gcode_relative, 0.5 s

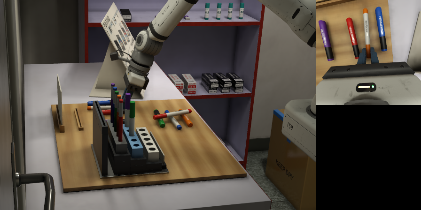R 545 -445 27, 34 -3 -94, -10 -100 0, 13. Base. Camera 865 1089 630, -26 -90 -36, -97 26 4

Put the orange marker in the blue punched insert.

G91 G1 X1.4 Y9.5 Z18.0 A6.9 B0.1 C-6.7 S0.0
